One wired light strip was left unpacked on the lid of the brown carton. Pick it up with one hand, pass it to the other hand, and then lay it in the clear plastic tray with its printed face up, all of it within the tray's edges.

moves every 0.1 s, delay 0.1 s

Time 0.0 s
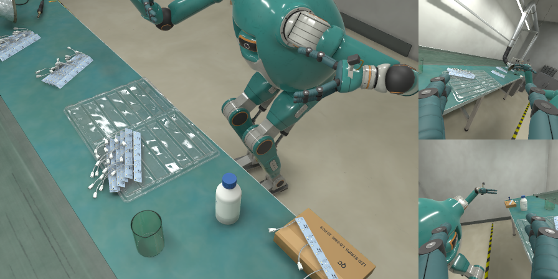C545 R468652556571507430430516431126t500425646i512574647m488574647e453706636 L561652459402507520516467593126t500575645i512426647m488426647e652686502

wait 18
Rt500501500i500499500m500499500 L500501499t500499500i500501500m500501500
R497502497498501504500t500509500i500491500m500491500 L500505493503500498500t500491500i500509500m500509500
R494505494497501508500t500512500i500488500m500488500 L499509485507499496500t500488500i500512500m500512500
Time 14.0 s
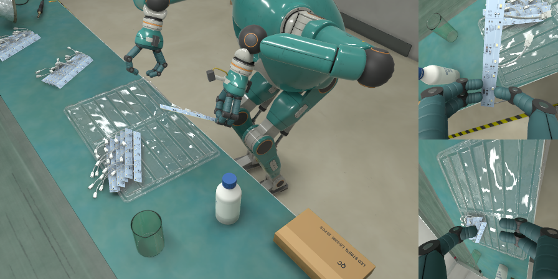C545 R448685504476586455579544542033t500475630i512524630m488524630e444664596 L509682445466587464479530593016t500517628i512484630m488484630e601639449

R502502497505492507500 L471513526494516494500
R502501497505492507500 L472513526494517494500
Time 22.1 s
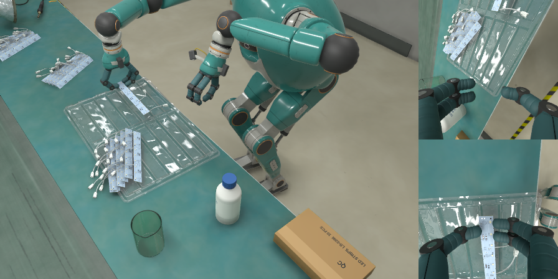C545 R425709522502600502582497557016t500481629i512514631m488515631e447663590 L495684469466587465545548575039t500529629i512472631m488473630e577630449

hold
R500501500
R500503500
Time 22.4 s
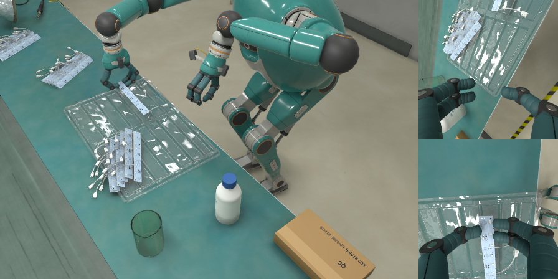C545 R425709522502600502582497557016t500481629i512514631m488515631e447663590 L495684469466587465545548575039t500529629i512472631m488473630e577630449

R500505500
R500506500
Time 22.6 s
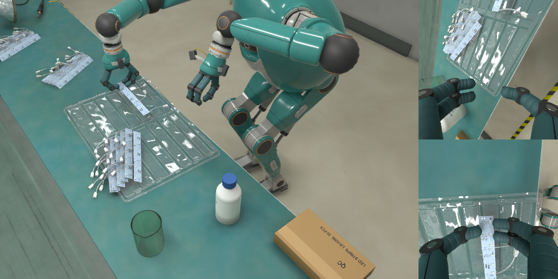C545 R425709522502600502582497557016t500481629i512515631m488515631e447663590 L495684469466587465545548575039t500529629i512472631m488473630e577630449

R500506500
R500505500
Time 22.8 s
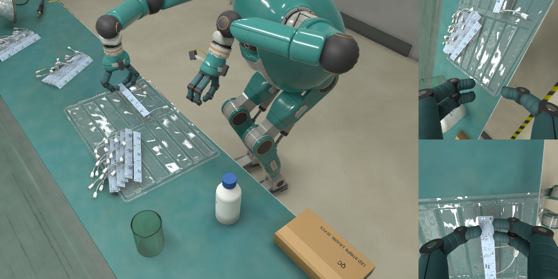C545 R425711522502600502582497557016t500481629i512515631m488515631e447664590 L495684469466587465545548575039t500529629i512472631m488473630e577630449

R500505500
R500506500
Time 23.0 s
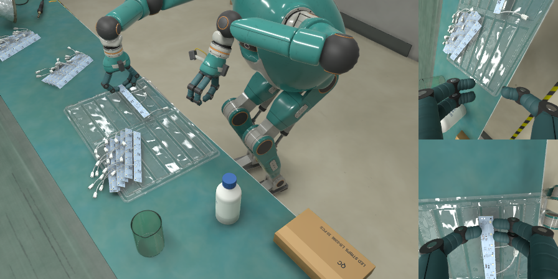C545 R425712522502600502582497557016t500481629i512515631m488515631e447665591 L495684469466587465545548575039t500529629i512472631m488473630e577630449

R500506500
R500505500
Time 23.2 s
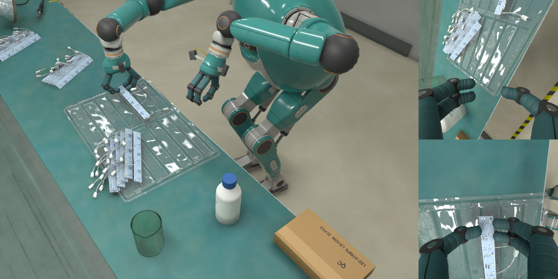C545 R425713522502600502582497557016t500481629i512515631m488515631e447665591 L495684469466587465545548575039t500529629i512472631m488473630e577630449

R500505500
R500506500
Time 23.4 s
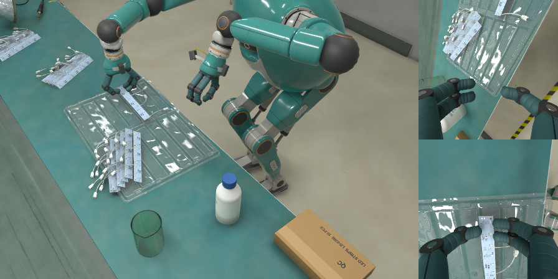C545 R425714522502600502582497557016t500481629i512515631m488515631e447666591 L495684469466587465545548575039t500529629i512472631m488473630e577630449

R500506500
R500500500
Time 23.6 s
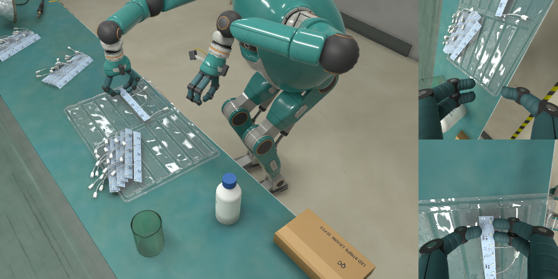C545 R425715522502600502582497557016t500482629i512515631m488515631e447667591 L495684469466587465545548575039t500529629i512472631m488473630e577630449

hold
hold
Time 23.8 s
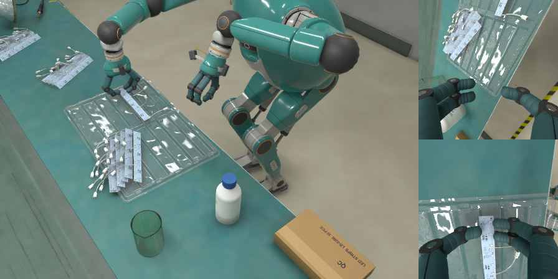C545 R425715522502600502582497557016t500482629i512515631m488515631e447667591 L495684469466587465545548575039t500529629i512472631m488473630e577630449

hold
hold
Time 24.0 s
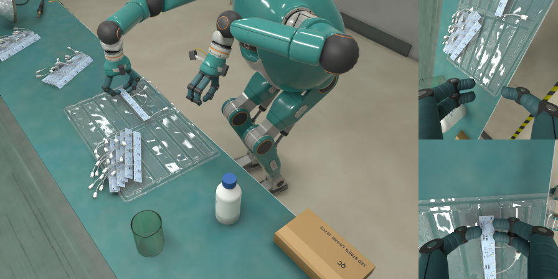C545 R425715522502600502582497557015t500482629i512515631m488515631e447667591 L495684469466587465545548575039t500529629i512472631m488473630e577630449

hold
Rm500498500
Rt500501499i500499500m500499500
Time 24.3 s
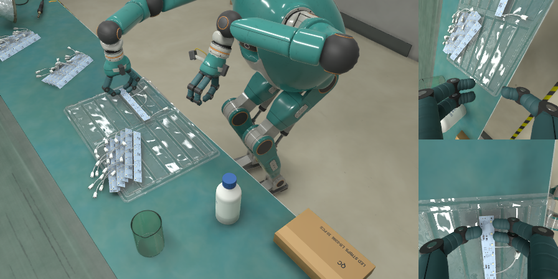C545 R425715522502600502582497557015t500482629i512515631m488515631e447667591 L495684469466587465545548575039t500529629i512472631m488473630e577630449

Rt500499500i500501500m500501500
Rt500498500i500502500m500502500
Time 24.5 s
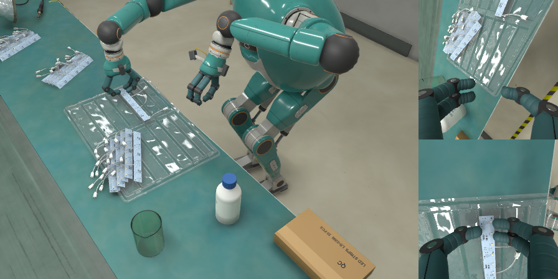C545 R425715522502600502582497557015t500482629i512515631m488515631e447667591 L495684469466587465545548575039t500529629i512472631m488473630e577630449

Rt500497500i500504500m500504500
Rt500495500i500505500m500505500
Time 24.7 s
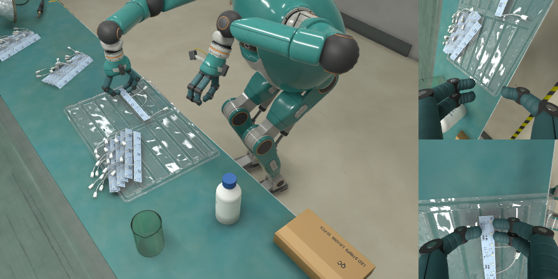C545 R425715522502600502582497557016t500481629i512515631m488515631e447667591 L495684469466587465545548575039t500529629i512472631m488473630e577630449

Rt500493502i500507500m500507500
Rt500496501i500506500m500506500
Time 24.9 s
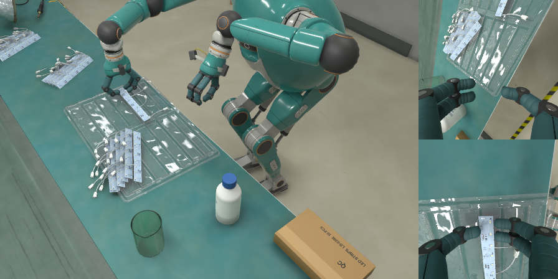C545 R425715522502600502582497557020t500480629i512517631m488517631e447667591 L495684469466587465545548575039t500529629i512472631m488473630e577630449

hold
hold
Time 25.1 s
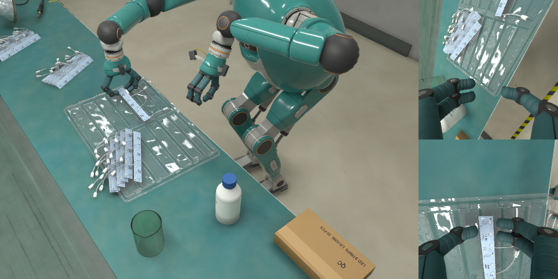C545 R425715522502600502582497557029t500475630i512522631m488521631e447667591 L495684469466587465545548575039t500529629i512472631m488473630e577630449

hold
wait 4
R500495500t500492500i500509500m500509500
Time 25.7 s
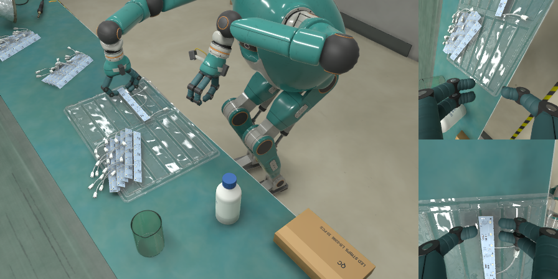C545 R425715522502600502582497557031t500475630i512523631m488523631e447667591 L495684469466587465545548575039t500529629i512472631m488473630e577630449

R501489500
R501482501497500502500i500507500
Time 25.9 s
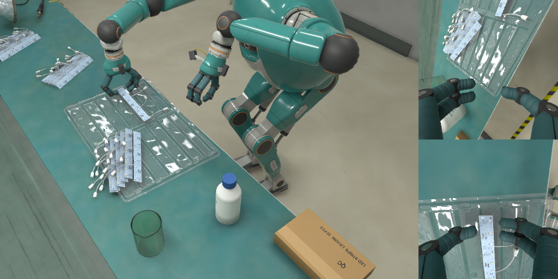C545 R425714522502600502582497557038t500472630i512527631m488527631e447666591 L495684469466587465545548575039t500529629i512472631m488473630e577630449

R502478503494500505500
R503477505491500508500m500501500
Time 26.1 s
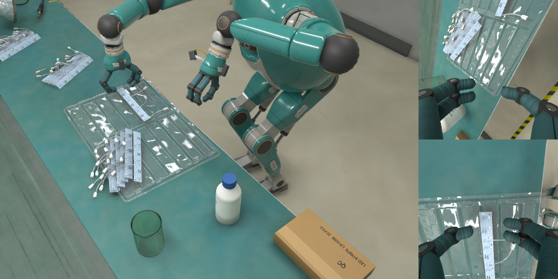C545 R426711522501600500582499557046t500468630i512531631m488531631e446665592 L495684469466587465545548575039t500529629i512472631m488473630e577630449

R505477506489500510500
R506478507487500511500
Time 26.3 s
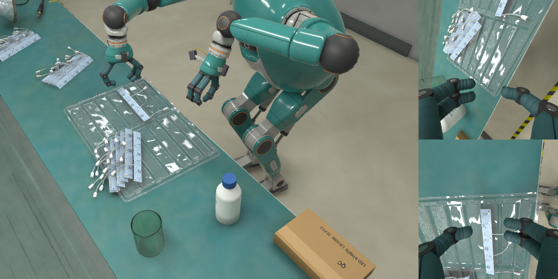C545 R426704523493599491581511557048t500467630i512532631m488532631e444665597 L495684469466587465545548575039t500529629i512472631m488473630e577630449

R507480508487500511500
R507485509489500509500
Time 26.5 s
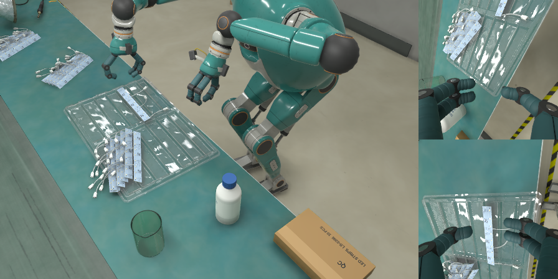C545 R427700524486598484580521556048t500467630i512532631m488532631e441665604 L495684469466587465545548575039t500529629i512472631m488473630e577630449

R507490508492500507500
R505495505495500504500
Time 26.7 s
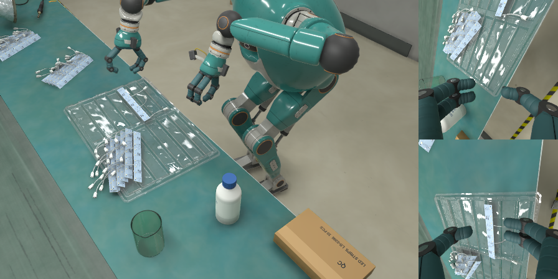C545 R429696526478594474578533553048t500467630i512532631m488532631e440665610 L495684469466587465545548575039t500529629i512472631m488473630e577630449

hold
R500500500500500500500
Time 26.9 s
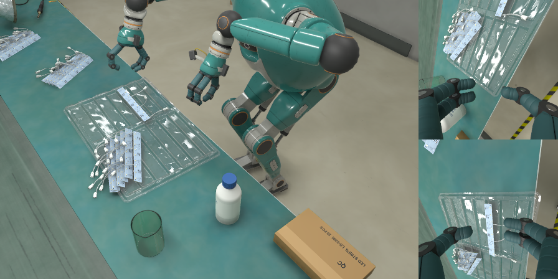C545 R430695527475592471577537552048t500467630i512532631m488532631e439666613 L495684469466587465545548575039t500529629i512472631m488473630e577630449

hold
hold
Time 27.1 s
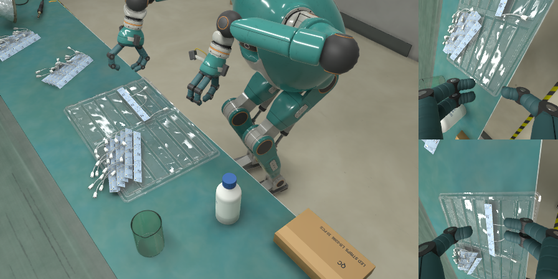C545 R430695527475592471577537552048t500467630i512532631m488532631e439666614 L495684469466587465545548575039t500529629i512472631m488473630e577630449

hold
hold
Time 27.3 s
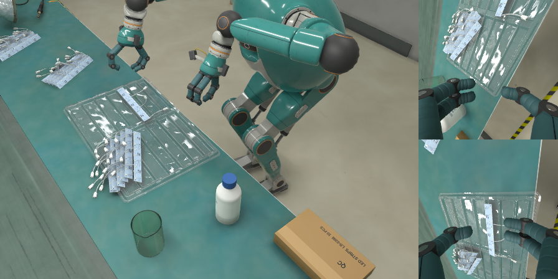C545 R430695527475593471577537552048t500467630i512532631m488532631e439666614 L495684469466587465545548575039t500529629i512472631m488473630e577630449

hold
hold
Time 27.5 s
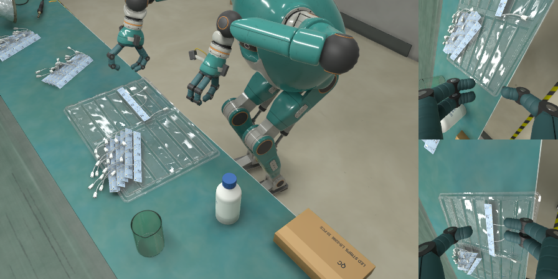C545 R430695527475593471577537552048t500467630i512532631m488532631e439666613 L495684469466587465545548575039t500529629i512472631m488473630e577630449

hold
hold
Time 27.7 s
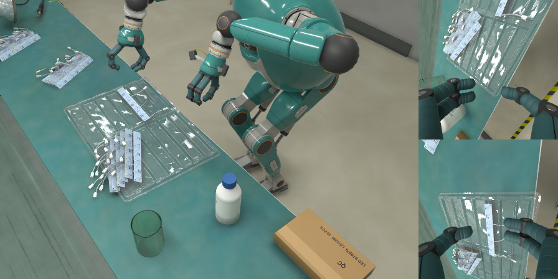C545 R430695527475593471577537552048t500467630i512532631m488532631e439666613 L495684469466587465545548575039t500529629i512472631m488473630e577630449

done
